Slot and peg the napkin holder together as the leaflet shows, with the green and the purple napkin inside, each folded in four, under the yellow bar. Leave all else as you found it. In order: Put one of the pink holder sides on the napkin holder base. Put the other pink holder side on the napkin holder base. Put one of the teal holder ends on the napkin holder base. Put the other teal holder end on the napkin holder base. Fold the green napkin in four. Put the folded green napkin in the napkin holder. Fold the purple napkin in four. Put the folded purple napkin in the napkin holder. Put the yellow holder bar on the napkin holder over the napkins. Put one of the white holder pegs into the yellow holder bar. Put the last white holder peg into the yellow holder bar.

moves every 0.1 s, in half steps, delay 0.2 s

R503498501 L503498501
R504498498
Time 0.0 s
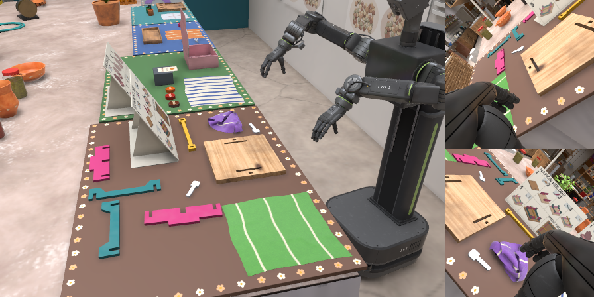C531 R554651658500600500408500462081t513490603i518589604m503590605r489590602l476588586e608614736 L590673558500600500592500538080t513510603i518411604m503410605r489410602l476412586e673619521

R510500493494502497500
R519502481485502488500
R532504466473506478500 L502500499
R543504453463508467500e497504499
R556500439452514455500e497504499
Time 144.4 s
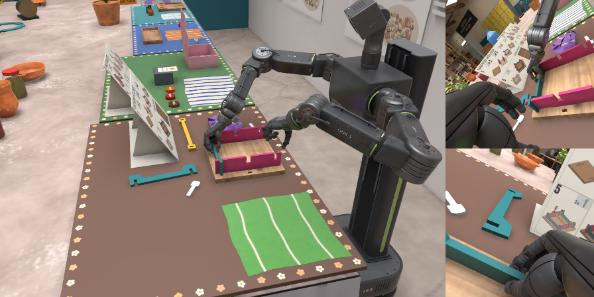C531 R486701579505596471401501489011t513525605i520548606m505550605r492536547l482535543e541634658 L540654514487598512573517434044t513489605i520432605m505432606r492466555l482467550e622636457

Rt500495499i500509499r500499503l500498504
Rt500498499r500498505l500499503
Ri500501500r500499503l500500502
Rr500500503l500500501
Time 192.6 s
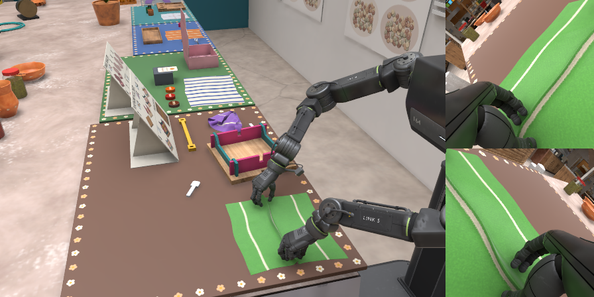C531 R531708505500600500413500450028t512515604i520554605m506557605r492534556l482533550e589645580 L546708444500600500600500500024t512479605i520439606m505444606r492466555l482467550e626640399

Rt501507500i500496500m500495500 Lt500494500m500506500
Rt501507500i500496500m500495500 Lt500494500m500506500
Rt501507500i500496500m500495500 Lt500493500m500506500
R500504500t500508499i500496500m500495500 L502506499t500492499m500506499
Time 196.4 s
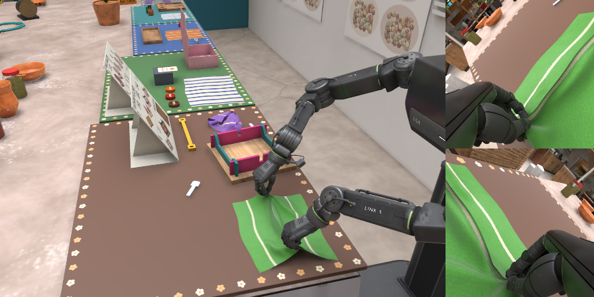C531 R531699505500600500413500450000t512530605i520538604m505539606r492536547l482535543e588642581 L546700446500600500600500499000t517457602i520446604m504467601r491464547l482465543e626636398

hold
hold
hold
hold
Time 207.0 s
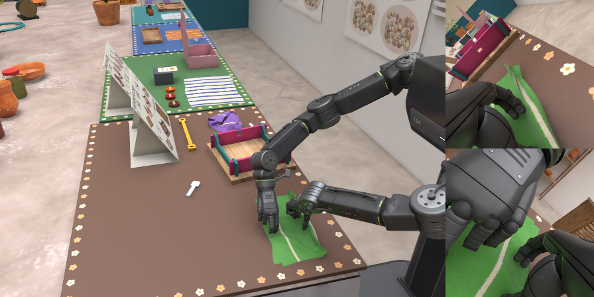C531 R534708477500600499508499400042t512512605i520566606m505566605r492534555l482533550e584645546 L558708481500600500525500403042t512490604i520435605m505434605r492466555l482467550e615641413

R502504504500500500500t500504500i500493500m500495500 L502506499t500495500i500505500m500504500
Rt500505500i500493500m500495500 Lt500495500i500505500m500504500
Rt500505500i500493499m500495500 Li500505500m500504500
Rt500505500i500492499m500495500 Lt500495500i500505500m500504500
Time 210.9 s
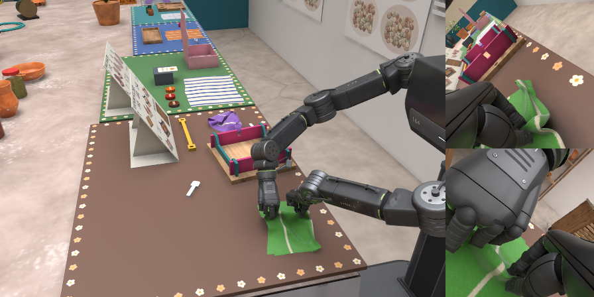C531 R534699477500600500508500400000t513528605i521538604m506540605r491536547l482535543e582642551 L557700481500600500525500403000t511472605i515460604m505460605r491464547l482465542e615637411

hold
R503472501 L502472499
R503446501 L502446499
R503416501 L502416499e493456486
R503402501 L503404501e493450486
R503394501 L503394501e490446489
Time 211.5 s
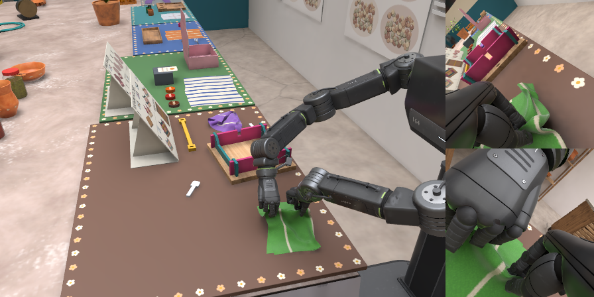C531 R534694477500600500508500400000t513528605i521538604m506540605r491536547l482535543e581639554 L557694480500600500525500403000t511472605i515460604m505460605r492464547l482465542e615633409

R504394503 L503394501e493448490
R511396503499496498500 L510394506502498499500e496448488
R523398506499494498500e489452517 L523400510501496497500
R544408511502488499500 L541410519499490498500
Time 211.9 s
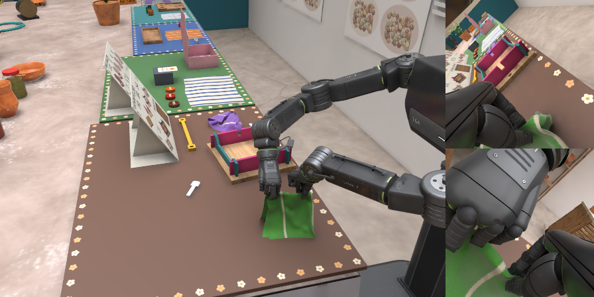C531 R534678477500600500508500400000t513528605i521538604m506540605r491536547l482535543e579632556 L557678480500600500525500403000t511472605i515460604m505460605r492464547l482465542e614625406

R565420516502484499500 L561422527499484498500
R579436522500480500500 L577436535500480500500
R586446523499478498500e504478547 L582446536500478500500
R578458520499480498500e502472539 L575458536500482500500
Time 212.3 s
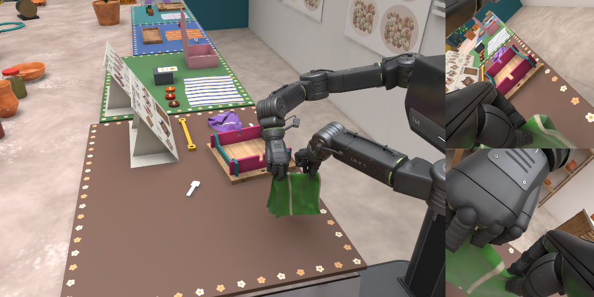C531 R542661479500600500515500401000t513528605i521538604m506540605r491536547l482535543e578624564 L564661484500600500532500405000t511472605i515460604m505460605r492464547l482465542e616614402

R565468516501484497500e502472530 L560468529502484499500
R541482510501490497500 L537480519
hold
hold
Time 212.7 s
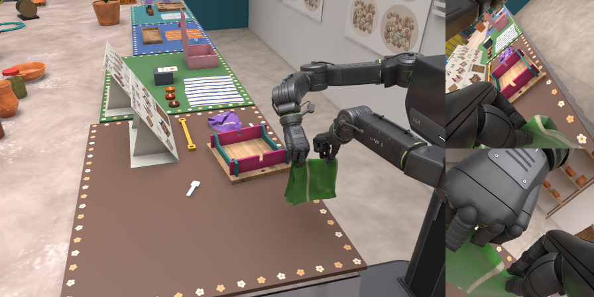C531 R555653482500600500525500403000t513528605i521538604m506540605r491536547l482535543e578620570 L576654490500600500542500409000t511472605i515460604m505460605r492464547l482465542e617609400

R503500501
hold
L504500500
hold
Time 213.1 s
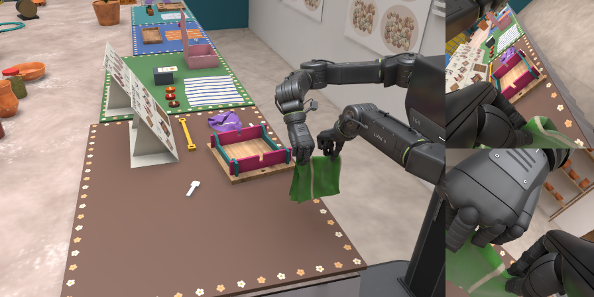C531 R556653482501600500527500404000t513528605i521538604m506540605r491536547l482535543e578620571 L577653490500600501543501410000t511472605i515460604m505460605r492464547l482465542e617609400

hold
hold
hold
hold
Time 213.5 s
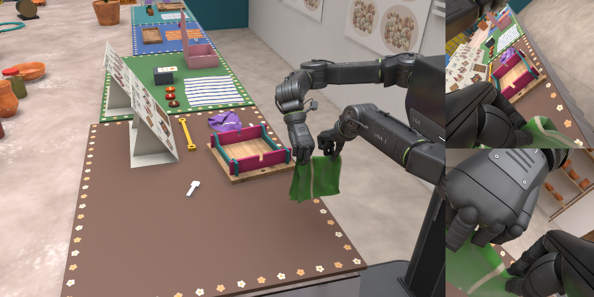C531 R556653483501600500527500404000t513528605i521538604m506540605r491536547l482535543e578620571 L577653490500600501543501410000t511472605i515460604m505460605r492464547l482465542e617609400

hold
B502493500
B505482500
B509469500
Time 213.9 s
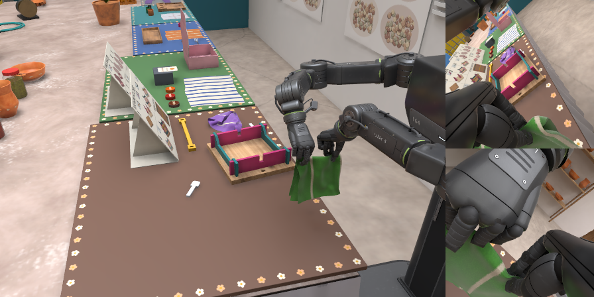C531 R556653483501600500527500404000t513528605i521538604m506540605r491536547l482535543e578620571 L577653490500600501543501410000t511472605i515460604m505460605r492464547l482465542e617609401

B512458500
B515448499
B517442499
B518439500
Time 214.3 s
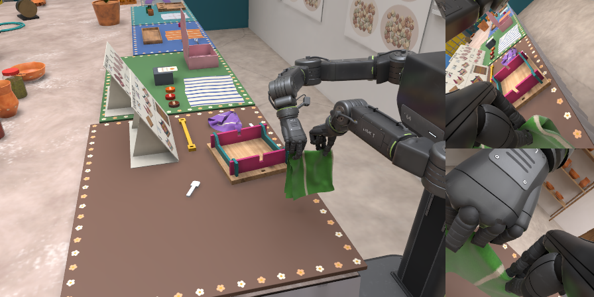C531 R550653493501600500527500404000t513528605i521538604m506540605r491536547l482535543e572620582 L572653500500600501543501410000t511472605i515460604m505460605r492464547l482465542e611609412

B518440500
B517443500
B515448499
B512457500
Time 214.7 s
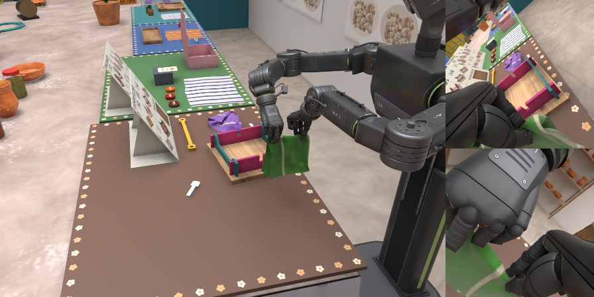C531 R537653517501600500527500404000t513528605i521538604m506540605r491536547l482535543e560620605 L558653524500600501543501410000t511472605i515460604m505460605r492464547l482465542e598609434

B509468500
B505481500
hold
hold
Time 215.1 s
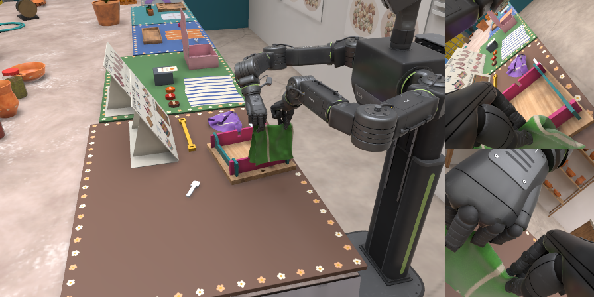C531 R527653536501600499526499404000t513528605i521538604m506540605r491536547l482535543e549620623 L548653543500600500543500410000t511472605i515460604m505460605r492464547l482465542e588609453

hold
hold
hold
hold
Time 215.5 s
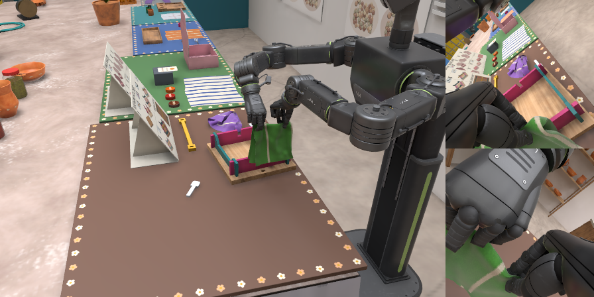C531 R527653535501600500527500404000t513528605i521538604m506540605r491536547l482535543e549620623 L549653542500600501543501410000t511472605i515460604m505460605r492464547l482465542e588609453

hold
hold
hold
hold
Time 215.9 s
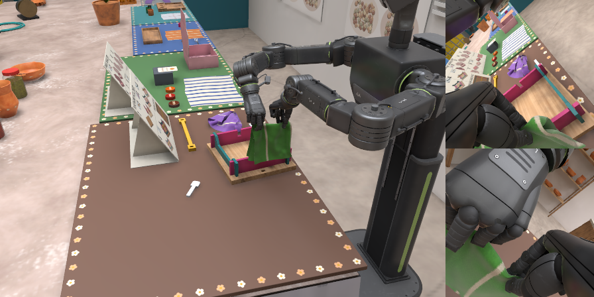C531 R527653536501600500527500404000t513528605i521538604m506540605r491536547l482535543e550620623 L548653543500600501543501410000t511472605i515460604m505460605r492464547l482465542e588609453

hold
hold
hold
hold
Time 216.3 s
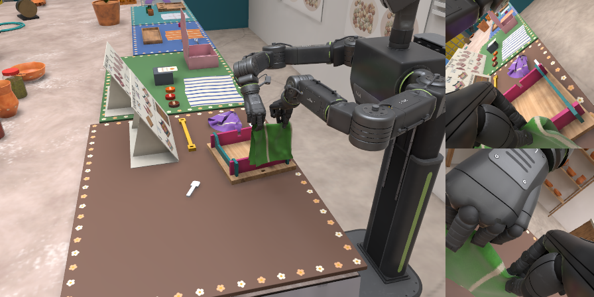C531 R527653535501600500527500404000t513528605i521538604m506540605r491536547l482535543e550620623 L548653543500600501543501410000t511472605i515460604m505460605r492464547l482465542e588609453

hold
hold
hold
hold
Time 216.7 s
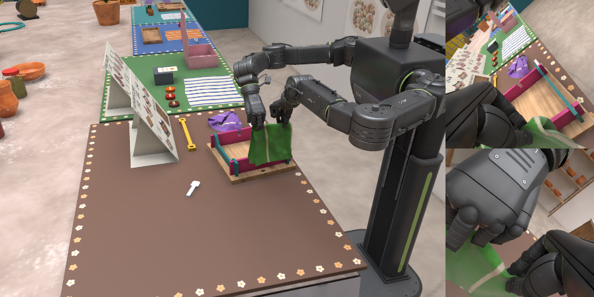C531 R527653535501600500527500404000t513528605i521538604m506540605r491536547l482535543e550620623 L548653543500600501543501410000t511472605i515460604m505460605r492464547l482465542e588609453

hold
hold
hold
hold
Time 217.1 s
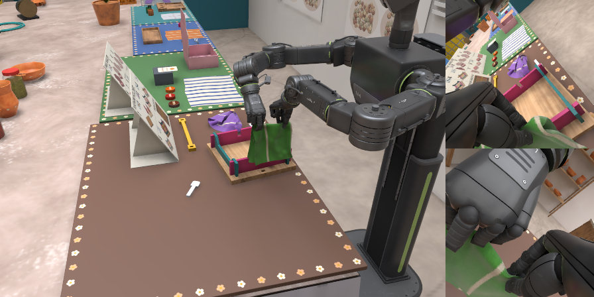C531 R527653535501600500527500404000t513528605i521538604m506540605r491536547l482535543e550620623 L548653543500600501543501410000t511472605i515460604m505460605r492464547l482465542e588609453

hold
hold
hold
hold
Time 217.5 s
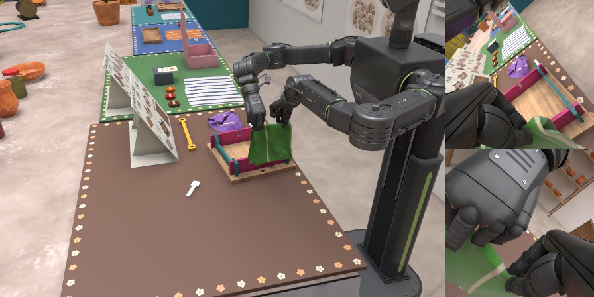C531 R527653535501600500527500404000t513528605i521538604m506540605r491536547l482535543e550620623 L548653543500600501543501410000t511472605i515460604m505460605r492464547l482465542e588609453

hold
hold
hold
hold
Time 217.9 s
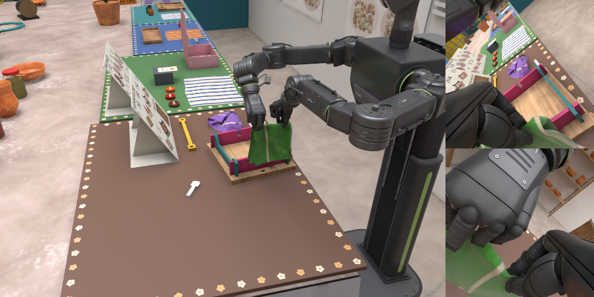C531 R527653535501600500527500404000t513528605i521538604m506540605r491536547l482535543e550620623 L548653543500600501543501410000t511472605i515460604m505460605r492464547l482465542e588609453

hold
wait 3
R501524506 L500524509
R498550517501498502500 L495548521
R490564537 L487562540501498502500
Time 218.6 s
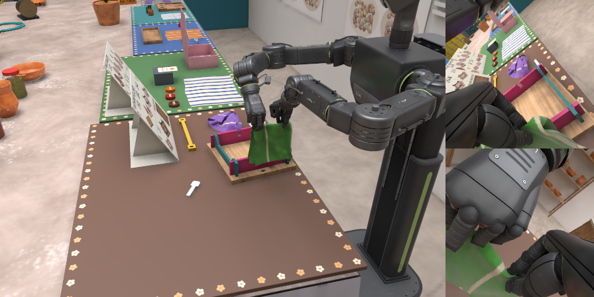C531 R527654536501600500527500404000t513528605i521538604m506540605r491536547l482535543e550620624 L548654543500600501543501410000t511472605i515460604m505460605r492464547l482465542e588609453

R479560556 L480560558502498504500
R475552569 L478554570505498504500
R475546574 L477548573
R475544574 L475544574506500503500
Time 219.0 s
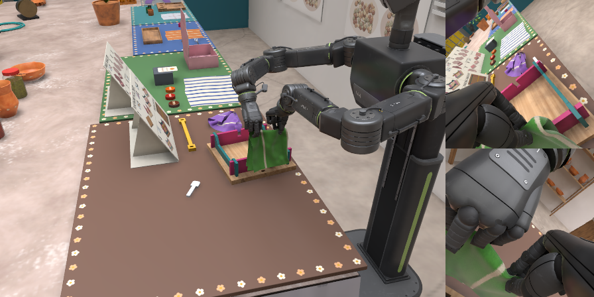C531 R524665544500600500527500404000t513528605i521538604m506540605r491536547l482535543e552626629 L545665552499600502543502410000t511472605i515460604m505460605r492464547l482465542e582616461

R475542574e518512538 L474542572506500503500e471530565
R474542572e518510535 L474542572507500505500e473530566
R476540571e516508530 L476540571507500505500
R477540568 L477540568507500505500
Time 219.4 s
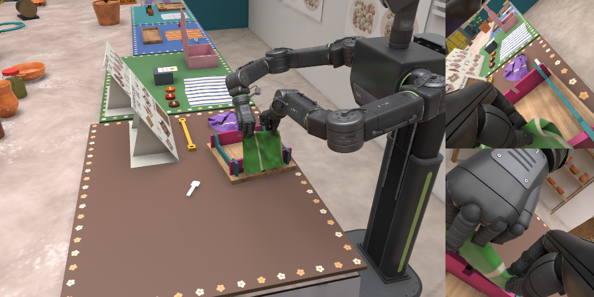C531 R520671555500600500527500404000t513528605i521538604m506540605r491536547l482535543e555628635 L541671563498600504543505410000t511472605i515460604m505460605r492464547l482465542e578620469

R476538567 L478540566509500504500
R477538564 L479540563510500506500
R478538561 L479538560510498506500
R479540560 L479540560510498506500
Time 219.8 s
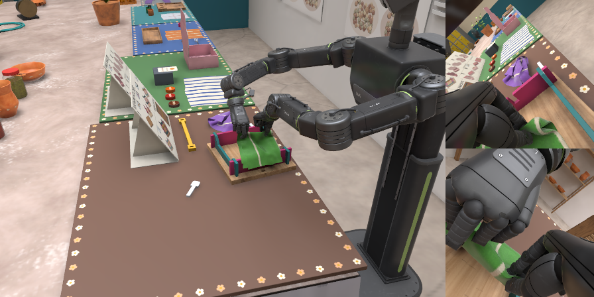C531 R514680569500600500527500404000t513528605i521538604m506540605r491536547l482535543e559631641 L536680577496599509543510410000t511472605i515460604m505460605r492464547l482465542e574627483

R480542558 L480542558510498506500
R482544552 L482542552510500506500
R485542544 L485542544507500505500
R490542537 L489542535507500505500e513550543
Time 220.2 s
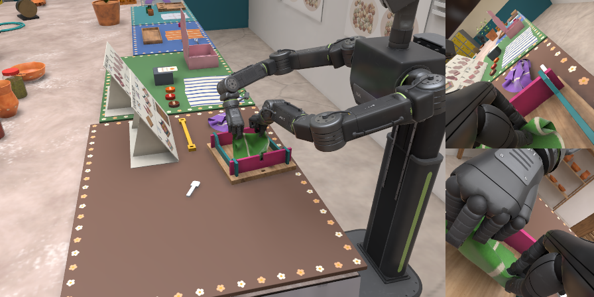C531 R510687579500600500527500404000t513528605i521538604m506540605r491536547l482535543e561633644 L532687587493599515543516411000t511472605i515460604m505460605r492464547l482465542e574634493

R492542531 L491544530507500505500e520558539
R491542527 L492544524507498505500e523560535
R493540522m498490494 L493540522506498503500e520546535
R496526513t502519492i497497498m499496496r500500501l500500501 L496528513t504481493i503506498m500504497r500500501l500500501
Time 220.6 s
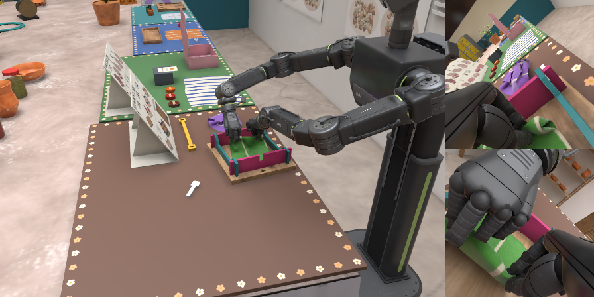C531 R508695585500600500527500404000t513528605i521538604m506540605r491536547l482535543e562636643 L529695593491598518542520412000t511472605i515460604m505460605r492464547l482465542e577643500

R499512507t500505498i499507501m500508500r500499503l500499503 L498512505t503495497i504496500m501492499r500501503l501501503
Rt500494499i499516501m500517500r500498507l501497505 Lt502506499i503487500m501484500r500503506l501502506
Rt500491500i500517501m499517501r500499505l501498505 Lt501509500i502483501m500484501r500502507l500501504
R504498498t500490500i499514500m499512500 Lt500510501i502484500m500488501
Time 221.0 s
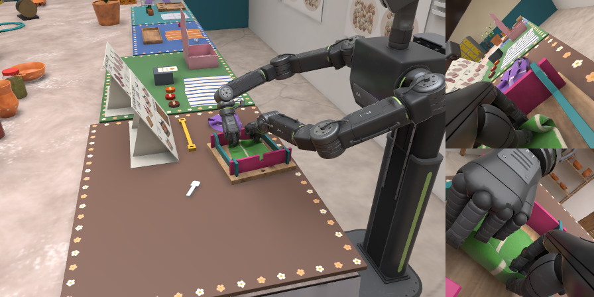C531 R507699588500600500527500404004t513530604i520545605m506547605r492535550l482534546e562637642 L529699595491598520542522412003t513470604i518456605m505452604r492466550l482466545e578646502

Rt500495500i499506499m500504500r500500502l500500502 Lt500505500i501492500m500496500l500500501
Rt500499500 Lt500501500i500498500r500500501l500500501
R504494498i500499500m500499500r500500502l500500501 L504494498i500501500m500501500r500500501l500500501
R504470498 L504472498l500500501
